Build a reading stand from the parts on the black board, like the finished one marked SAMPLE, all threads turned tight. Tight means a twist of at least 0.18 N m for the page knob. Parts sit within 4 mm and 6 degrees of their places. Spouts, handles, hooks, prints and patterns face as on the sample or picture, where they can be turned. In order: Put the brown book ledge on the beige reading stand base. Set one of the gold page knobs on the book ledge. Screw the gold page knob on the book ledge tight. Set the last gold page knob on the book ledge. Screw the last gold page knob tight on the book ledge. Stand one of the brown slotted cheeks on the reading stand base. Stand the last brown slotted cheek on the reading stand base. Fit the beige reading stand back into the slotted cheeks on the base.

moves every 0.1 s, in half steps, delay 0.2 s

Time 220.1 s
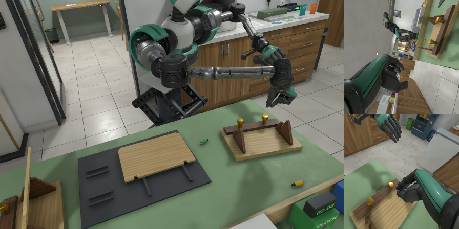C534 R583625445476594524579505561000t516539624i524551626m506551626r490540566l479539560e495580431 L613621505552565444536543583035t515477624i521428625m504427626r488428622l473426609e590578633

Rt502522490i497488495m499489494r500500497l500500498 L458512485520526483500t500497500i500503500e516442461
Rt503524488i496487494m499488493l501500497 L458514485520526483500t500499500i500501500m499500500e514454462
Rt502517493i497491496m499492495r500500497l501501497 L458514485522526484500t501493499i500503499m500501499e514456456
Rt501506497i499496498m499497498r500500497 L456510483522528484500t500501500i500499500m500501500e512454452
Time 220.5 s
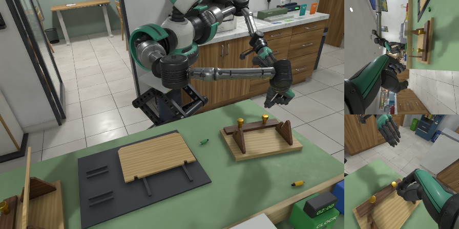C534 R582626446474594523577505563000t515543624i524550625m507550625r490540565l479539559e496580432 L603624502549566444556525579031t515476624i521431625m504431625r488431622l472429609e594567626

Rt501500500i501499500m499500500r500500497l500500497 L456510483520528483500t500496500i500502500m500503500e509450447
Rt500500499r500500497l500500498 L456512483520526483500t500492498i500504499m500504499e506446441
R499500502500498500500m499500500r500501498l500501498 L456512483521526481500t500501500i500499500m499500500e503446439
Ri500498499 L455512482522528484500t500503501i500500501m500499501e506468441
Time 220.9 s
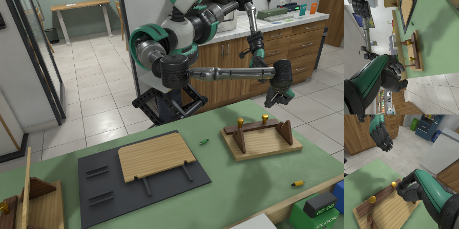C534 R582626446474594523577505563000t515543623i524550625m506550625r490540562l479540556e496580432 L594627498546569444573506568027t515474624i521431625m504432625r488432622l472430609e596558617

R500498500r500502500l500501500 L455512482522528484500i500498501m500498501e512492452
Rr500501500 L455514485522528484500e517510459
Rm500499500l500500501 L455512485520526483500e518518458
L455512485520526483500e516516453
